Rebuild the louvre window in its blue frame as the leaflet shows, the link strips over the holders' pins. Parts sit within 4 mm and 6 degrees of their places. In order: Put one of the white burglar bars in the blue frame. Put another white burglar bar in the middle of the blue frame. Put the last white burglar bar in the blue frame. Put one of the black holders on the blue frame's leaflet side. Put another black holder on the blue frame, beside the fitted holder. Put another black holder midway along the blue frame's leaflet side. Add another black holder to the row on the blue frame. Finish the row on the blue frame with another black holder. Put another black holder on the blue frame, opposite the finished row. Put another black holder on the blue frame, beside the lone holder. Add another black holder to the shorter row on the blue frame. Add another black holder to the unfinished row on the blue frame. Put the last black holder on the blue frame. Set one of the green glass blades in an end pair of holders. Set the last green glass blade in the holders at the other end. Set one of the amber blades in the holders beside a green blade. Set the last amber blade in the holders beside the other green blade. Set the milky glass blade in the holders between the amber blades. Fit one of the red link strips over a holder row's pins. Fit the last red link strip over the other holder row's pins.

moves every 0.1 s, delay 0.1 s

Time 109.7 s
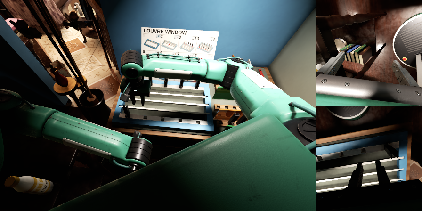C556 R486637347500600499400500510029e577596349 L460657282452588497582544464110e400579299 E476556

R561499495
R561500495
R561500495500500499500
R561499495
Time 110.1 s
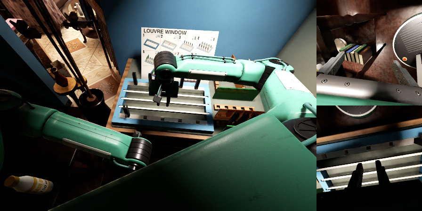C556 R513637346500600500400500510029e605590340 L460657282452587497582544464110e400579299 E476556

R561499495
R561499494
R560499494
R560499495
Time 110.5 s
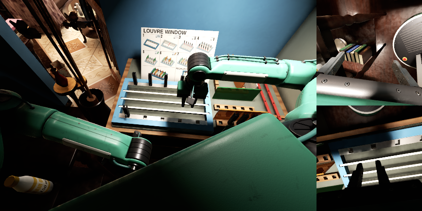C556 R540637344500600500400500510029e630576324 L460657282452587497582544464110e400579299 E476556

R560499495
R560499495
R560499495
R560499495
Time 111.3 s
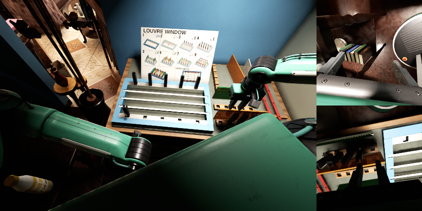C556 R588638341500600499400500510029e650538289 L459657282452587497582544464110e399579299 E476556

R515508498
R505509498
R500506499
hold
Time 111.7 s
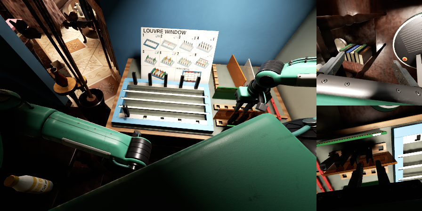C556 R592641341500600499400500510029e650537288 L459657282452587497582544464110e399579299 E476556

hold
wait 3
R499498499
hold
R499499498
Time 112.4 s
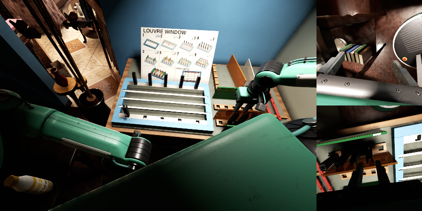C556 R592641341500600499400500510029e650537288 L459657282452587497582544464110e399579299 E476556

hold
hold
R499506499
R499513499
R499519499
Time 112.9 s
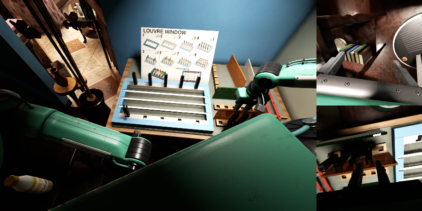C556 R592644341500600499400501510029e650538290 L459657282452587497582544464110e399579299 E476556

R498522498
R499522498
R499520499
R500515498
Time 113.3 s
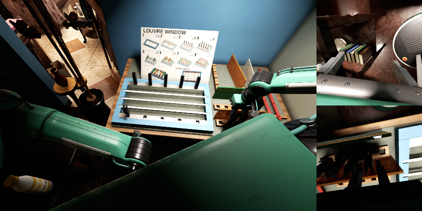C556 R592654341500600499400500510029e649543294 L459657282452587497582544464110e399579299 E476556

R500510498
R500504499
R499500499
hold
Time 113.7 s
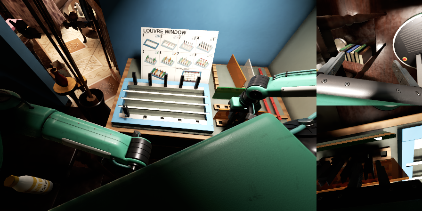C556 R592657341500600499400500510029e649544296 L459657282452587497582544464110e399579299 E476556

R499499499500500500471
hold
hold
hold
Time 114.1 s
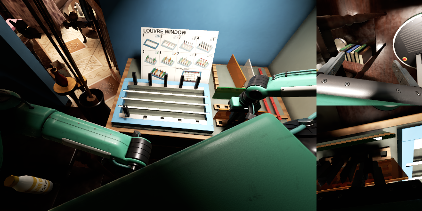C556 R592657341500600499400500510017e649545296 L459657282452587497582544464110e399579299 E476556

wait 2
R500491498
R499481498
R495471498
R489464497
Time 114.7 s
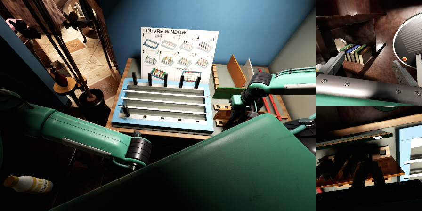C556 R591650340500600500400500510017e649541293 L459657282452587497582544464110e399579299 E476556

R476466494
R462473492
R451482491
R445490490
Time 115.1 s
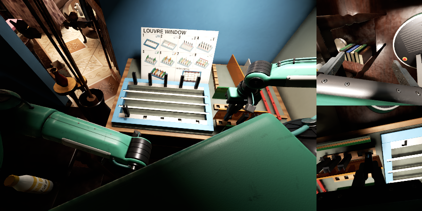C556 R576638338500600500400500510017e649545296 L459657282452587497582544464110e399579299 E476556

R442495490
R441496492
R441497493e468549548
R441498496e460547549
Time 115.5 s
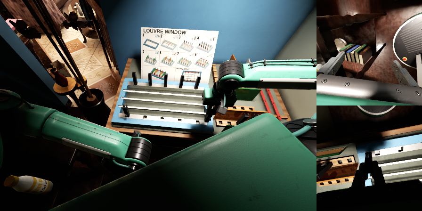C556 R550637335500600499401500510017e639566315 L459657282452587497582544464110e399579299 E476556

R441497500
R441498501
R441497505
R442497508
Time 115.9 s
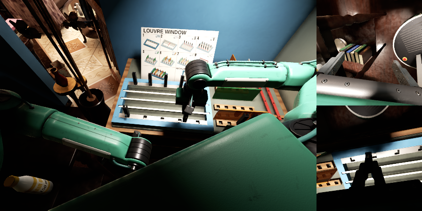C556 R525636336500600499401501510017e617585334 L460657282452587497582544464110e400579299 E476556

R442497511
R443498513
R445499514
R448501513
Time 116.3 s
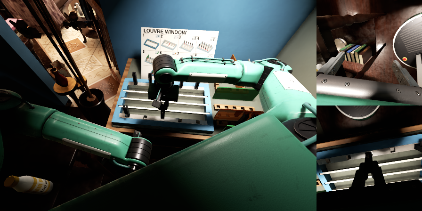C556 R500636342501600499401501510017e591593346 L460657282452587497582544464110e400579299 E476556

R455506511501500501500
R466510508
R481512504
R492512502
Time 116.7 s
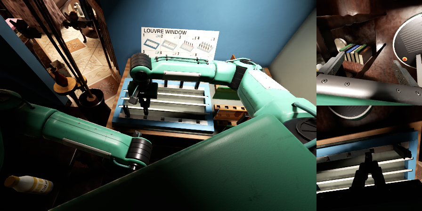C556 R485640346500600499401500510017e577597349 L460657282452588497582544464110e401579299 E476556

R498507500
hold
hold
hold
R500508498
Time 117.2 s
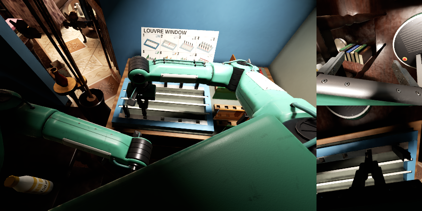C556 R484642347500600500401500510017e576598349 L460657282452587497582544464110e400579299 E476556

R500516498
R500515498
R499510499
R500508499
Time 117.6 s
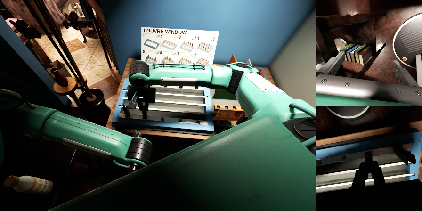C556 R484648347500600499401500510017e577600347 L460657282452587497582544464110e400579299 E476556

R500506498
hold
R500500499
hold
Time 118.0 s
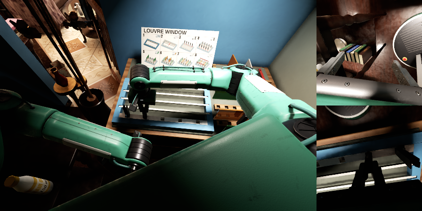C556 R484650347500600500401500510017e577601347 L460657282452587497582544464110e400579299 E476556

hold
R499503499
R499507499
R500508498
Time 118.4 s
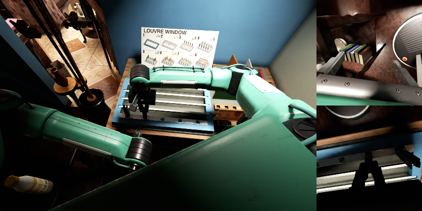C556 R484651347500600499401500510017e577602346 L460657282452587497582544464110e400579299 E476556

R500506498
R500503499
R500500499500500500512
hold
